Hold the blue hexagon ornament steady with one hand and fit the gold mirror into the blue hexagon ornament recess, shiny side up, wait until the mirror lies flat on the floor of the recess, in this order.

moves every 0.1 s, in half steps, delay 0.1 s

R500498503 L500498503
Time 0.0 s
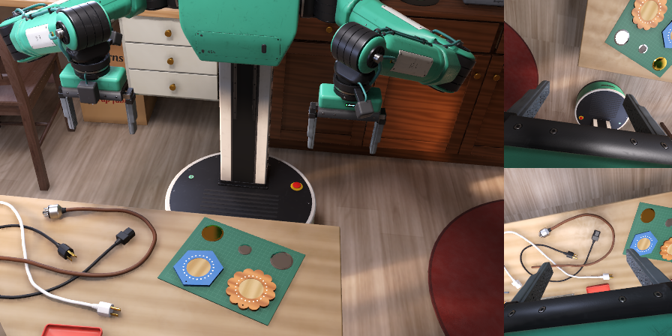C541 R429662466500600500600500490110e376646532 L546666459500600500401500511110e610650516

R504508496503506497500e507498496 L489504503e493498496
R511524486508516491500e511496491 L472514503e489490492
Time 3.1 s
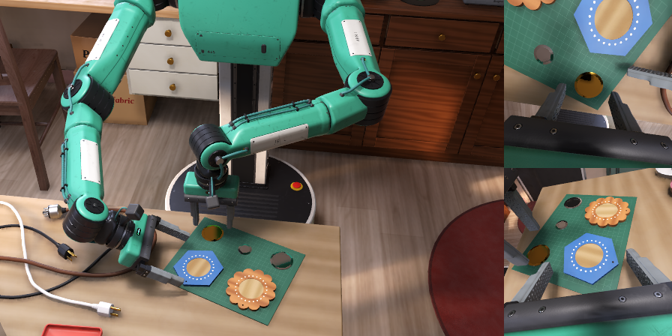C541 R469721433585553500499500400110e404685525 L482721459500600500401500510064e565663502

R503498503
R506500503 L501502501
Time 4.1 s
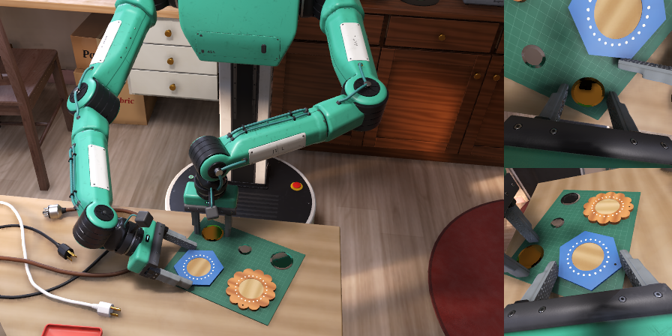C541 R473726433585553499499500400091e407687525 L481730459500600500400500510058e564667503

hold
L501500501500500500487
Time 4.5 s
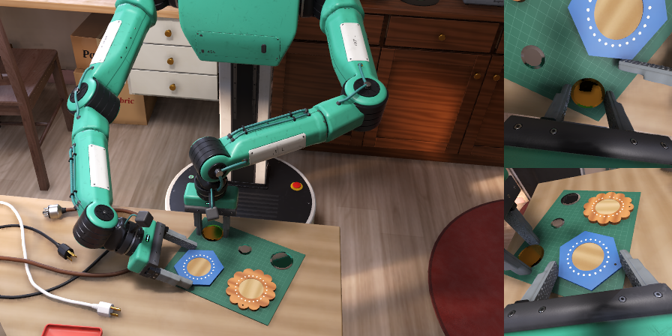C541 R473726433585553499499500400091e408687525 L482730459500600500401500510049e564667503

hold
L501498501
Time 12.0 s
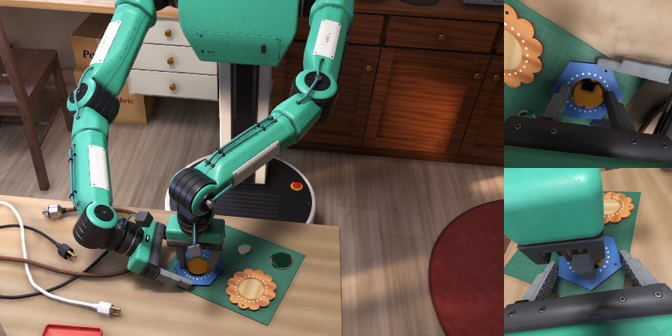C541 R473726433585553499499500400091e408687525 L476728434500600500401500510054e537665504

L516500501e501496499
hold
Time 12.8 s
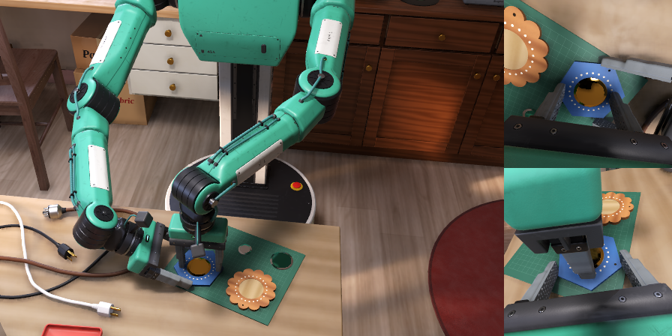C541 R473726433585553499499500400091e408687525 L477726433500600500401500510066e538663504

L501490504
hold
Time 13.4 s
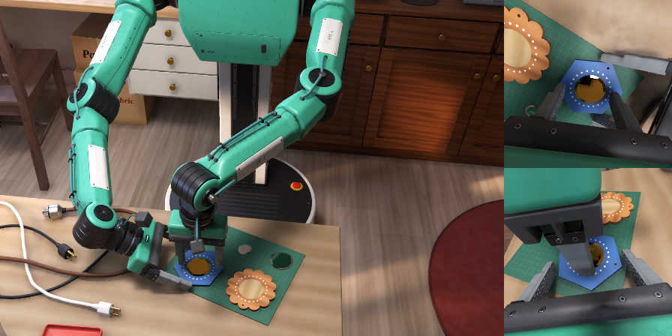C541 R473727433585553499499500400108e407687525 L477725433500600500401500510066e539662504

hold
R500494503 L503496503
R496480504 L506482506
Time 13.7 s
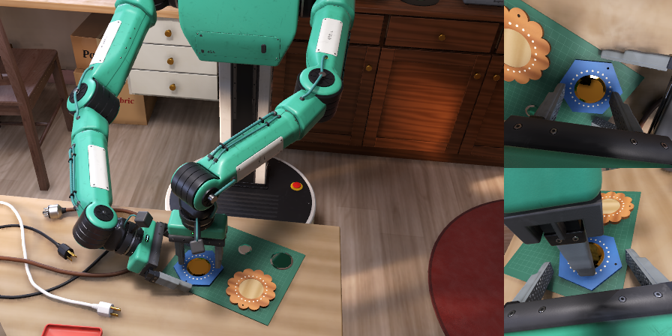C541 R473727433585553499499500400108e407687525 L477725433500600500401500510066e539662504

R490462510 L511462508
R476442521 L523442517
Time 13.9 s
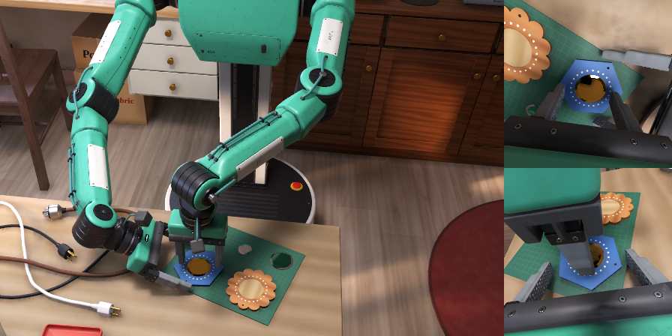C541 R473725433585553499499500400108e406687526 L477723434500600500401500510066e540662504

R462430533 L533432527
R454426541 L538430535e568470491
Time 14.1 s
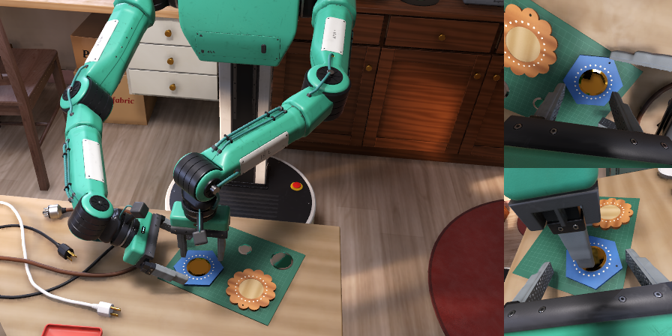C541 R470720435585553499499500400108e401686527 L479718435500600500401500510066e544660503

R454430544 L540438539
R462446536 L536452535
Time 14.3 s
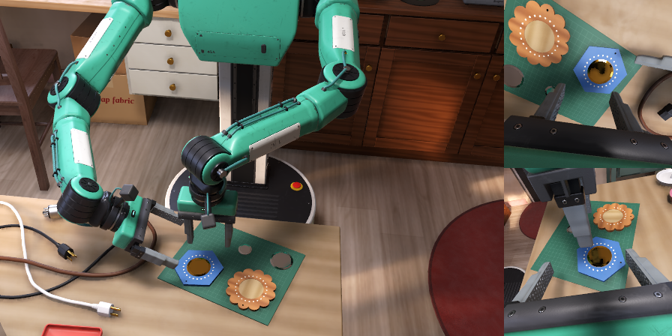C541 R465712439585553499499500400108e393686530 L482711438500600499401500510066e553657501

R476464524e469484512 L526468525
R490482513e489490503 L514482514
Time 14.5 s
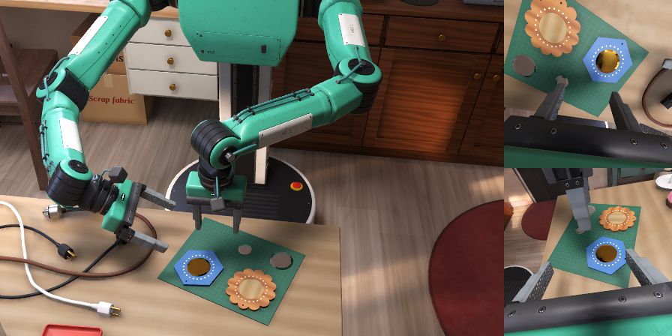C541 R461706443585553499498500400108e386685533 L486705442500600499401500510066e560654501

hold
hold
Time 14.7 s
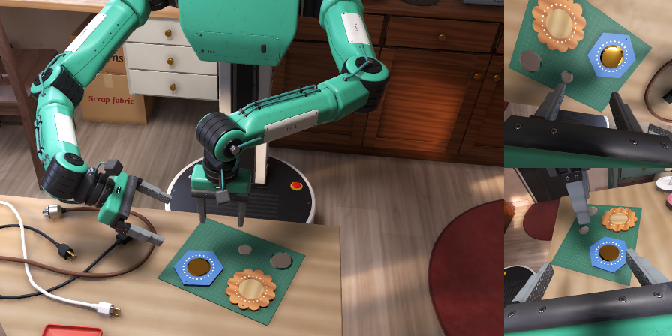C541 R459704445585553499498500400108e384683534 L488703443500600500401500510066e562654501

hold
hold
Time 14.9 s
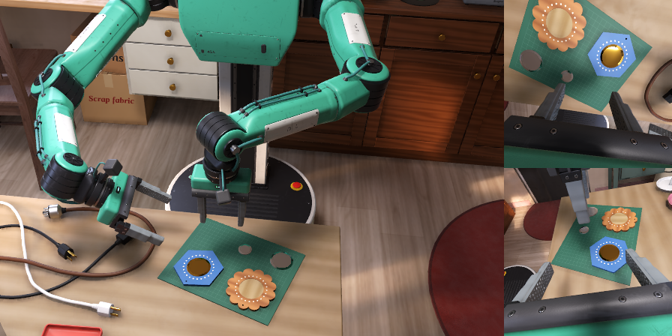C541 R459704445585553499499500400108e384684534 L488703443500600500401500510066e562654501

hold
hold
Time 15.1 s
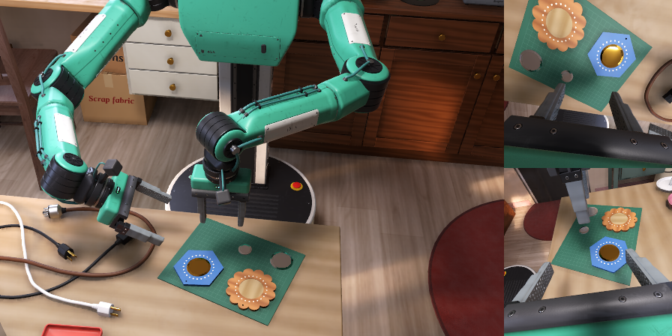C541 R459704445585553499499500400108e384684534 L488703443500600500401500510066e562654501

hold
hold
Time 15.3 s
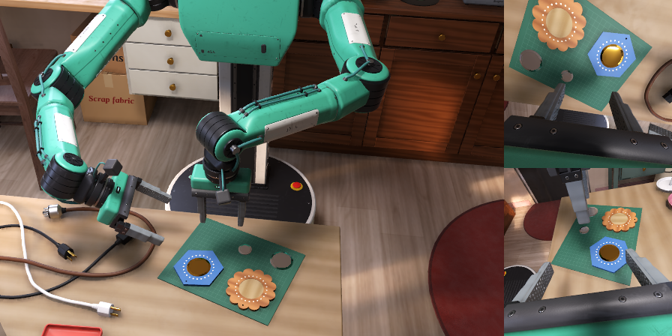C541 R459704445585553499499500400108e384684534 L488703443500600500401500510066e562654501

hold
hold
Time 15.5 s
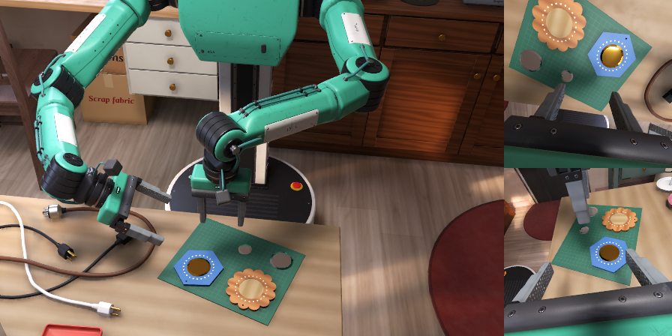C541 R459704445585553499499500400108e384684534 L488703443500600500401500510066e562654501

hold
hold
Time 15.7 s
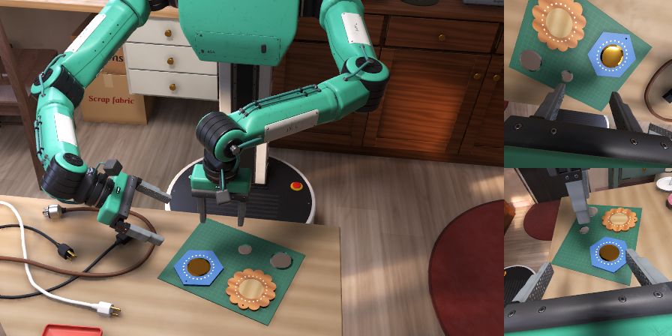C541 R459704445585553499499500400108e384684534 L488703443500600500401500510066e562654501

hold
hold
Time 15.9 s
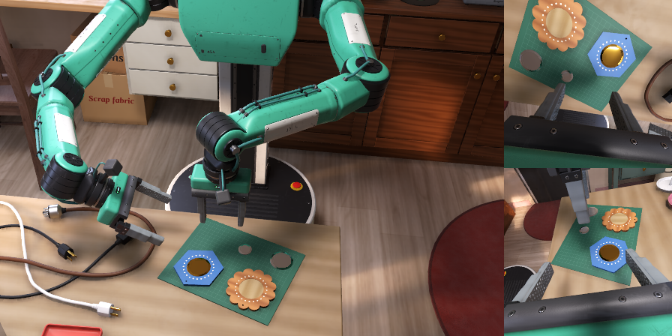C541 R459704445585553499499500400108e384684534 L488703443500600500401500510066e562654501

hold
hold
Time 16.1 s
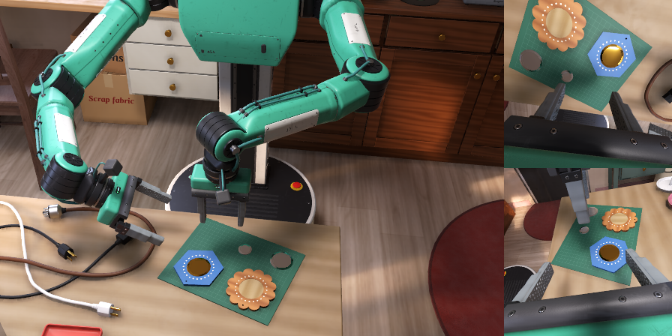C541 R459704445585553499499500400108e384684534 L488703443500600500401500510066e562654501

hold
hold
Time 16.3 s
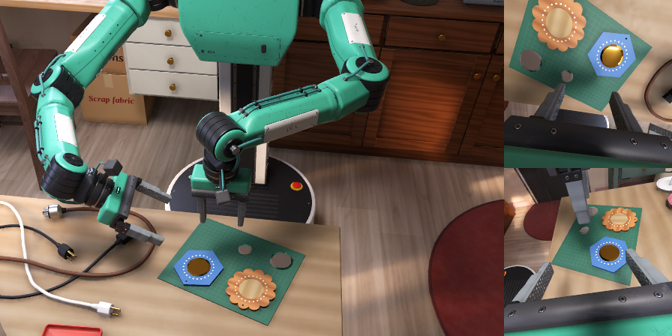C541 R459704445585553499499500400108e384684534 L488703443500600500401500510066e562654501

done
